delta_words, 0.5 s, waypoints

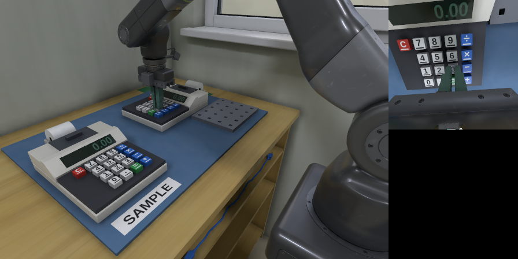R -115 310 692, 0 100 1, 81 0 -59, 6. Base. Camera 377, 1 50 86, 100 -1 0

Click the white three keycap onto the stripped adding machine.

R up 7 tipaway 0 open 2 B500500500
